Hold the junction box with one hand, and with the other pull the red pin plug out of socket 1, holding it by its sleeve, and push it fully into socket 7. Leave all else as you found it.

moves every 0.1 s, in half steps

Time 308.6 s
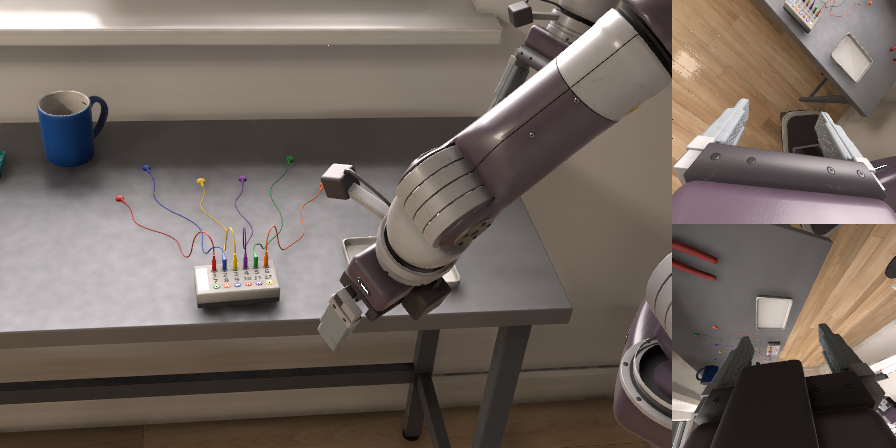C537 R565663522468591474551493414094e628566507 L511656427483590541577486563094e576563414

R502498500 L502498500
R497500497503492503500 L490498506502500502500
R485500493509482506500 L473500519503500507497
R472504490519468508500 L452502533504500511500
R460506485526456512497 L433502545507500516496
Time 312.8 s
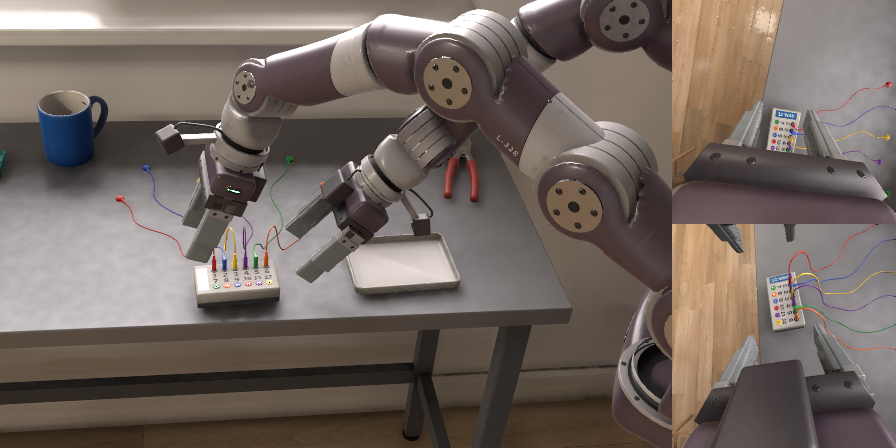C537 R494699496434574488482500598081e579604499 L461689490463593493481500598058e533605458

hold
R497508503 L499500504500500500477
R489518504500498500493 L496504509500500500460
R477530503 L493512515500500500461
R469538502500500500496 L492518517
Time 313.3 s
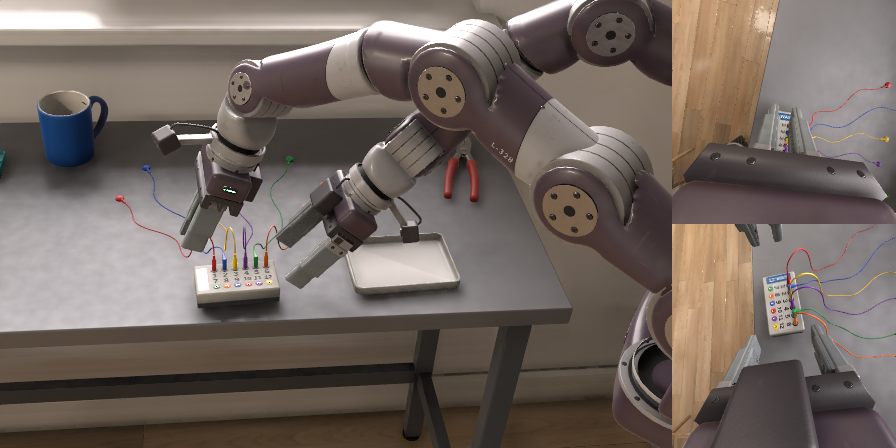C537 R490704497435575487481500598070e576609500 L459691493463593493481500598017e532608460

R467540499 L494526517502498500500
R470534498500500502500 L496532518
R480522498 L501534516
R488512497500500502492 L507534514
R494504499 L514532509
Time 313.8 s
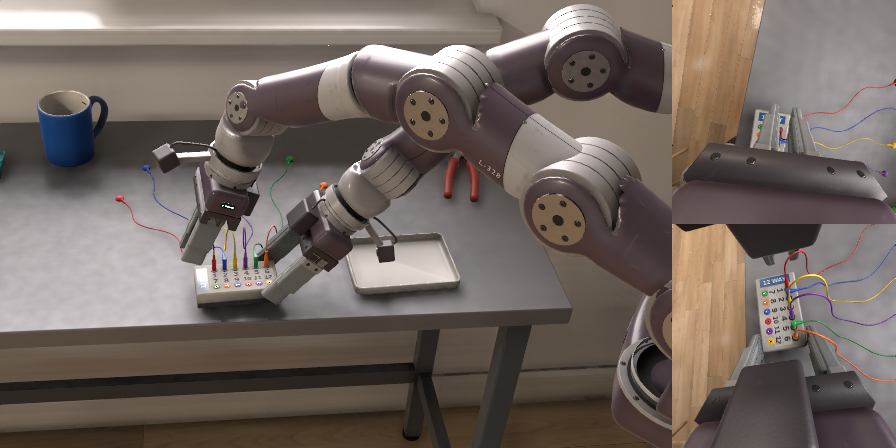C537 R483712496434574487481500598062e572620499 L459701497463593493480500598017e530617463

R500500500500500500482 L519526508
L521518507
L522512505
R504500499 L518504504
R502504498 L512500501
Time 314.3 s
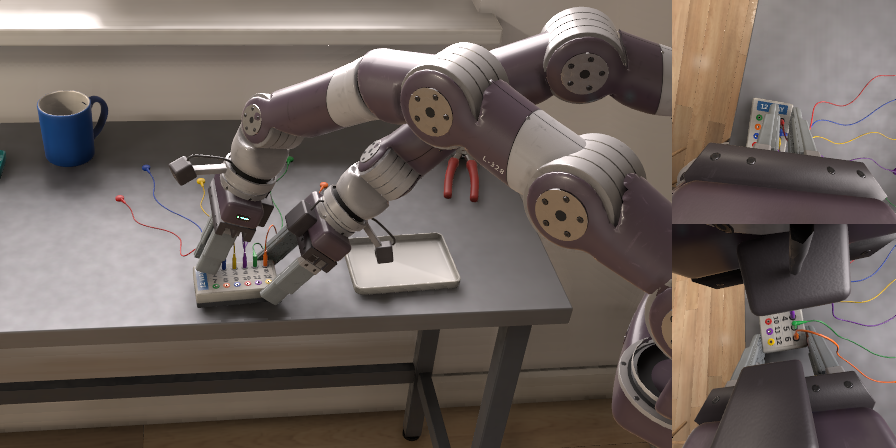C537 R483712496434574487481500598060e572621499 L463705498463593493480500598017e532617464

hold
L504498501
hold
hold
R504506499 L502498498500500500483
hold
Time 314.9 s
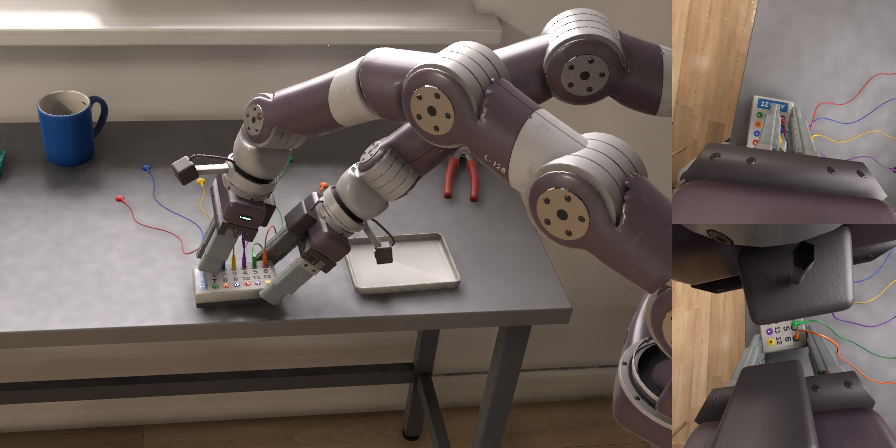C537 R483712496434574487481500598060e572622499 L464705498463593493480500598005e532616465

R504508499
hold
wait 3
L502494500
L502490500
L502484500
